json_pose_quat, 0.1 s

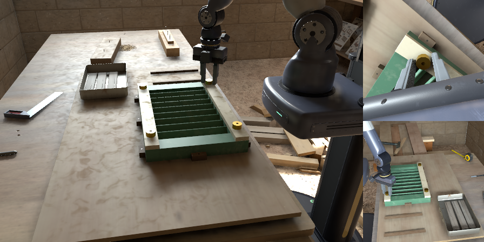R 311 -214 94, 0 0 -100, -82 57 0, 33. Base. Camera 564 835 520, -13 -87 -48, -99 15 0
{"arm": {"position": [0.311, -0.214, 0.094], "rotation": [0.001, 0.466, -0.885, -0.001], "gripper": 0.033}, "base": [0.000, 0.000, 0.000]}

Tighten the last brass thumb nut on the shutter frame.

{"arm": {"rotation": [0.000, 0.664, -0.748, -0.003]}}
